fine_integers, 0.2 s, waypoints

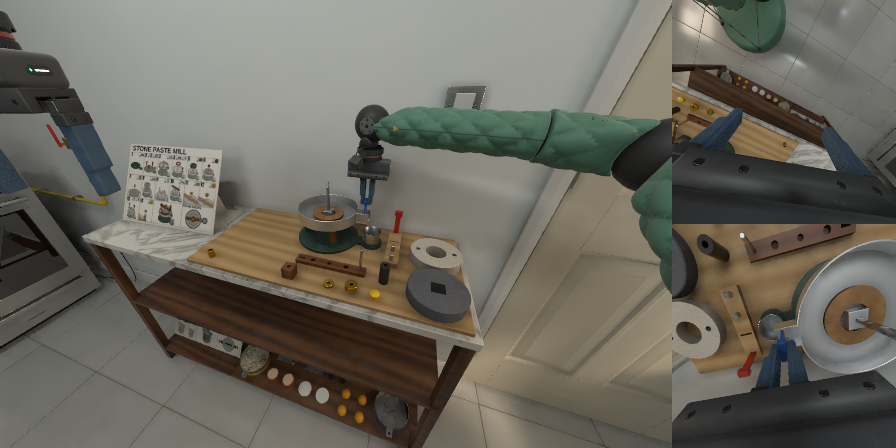R 766 -45 165, 0 0 -100, 25 97 0, 11. L 376 346 354, 0 0 -100, 0 100 0, 110. Camera 149 8 445, 86 5 -51, 6 -100 0
76611,-4488,16534,4009,31132,2,1080,37585,34632,35408,0,-31397,21,11000

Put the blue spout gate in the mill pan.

76566,-4454,15983,4006,31131,8,0,37582,34638,35408,0,-31407,8,11000
